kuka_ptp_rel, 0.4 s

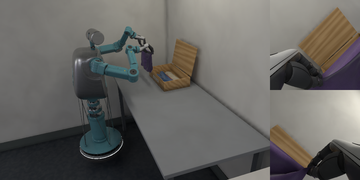R joints 80 32 -53 123 9 -90 59, 592 -127 364, 71 1 -70, 70 1 71, 0, tips 14 42 124, 21 50 125, 2 46 125. L joints 92 21 -44 97 41 -107 46, 591 124 357, 18 -1 -98, -98 3 -18, 0, tips 15 -40 125, 21 -51 126, 2 -49 125. Torso joints 260. Base. Camera -62 -1974 963, 22 87 -44, 96 -28 -8

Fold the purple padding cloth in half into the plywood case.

R: PTP_REL {A1 0.36, A2 -0.23, A3 -0.01, A4 1.04, A5 -0.08, A6 -1.26, A7 0.02}
L: PTP_REL {A1 -0.03, A2 0.50, A3 0.43, A4 1.51, A5 0.34, A6 -0.85, A7 0.50}
L: GRIP(0.1)
SET_base({forward 72.0, left -22.6, turn_left 0.28})
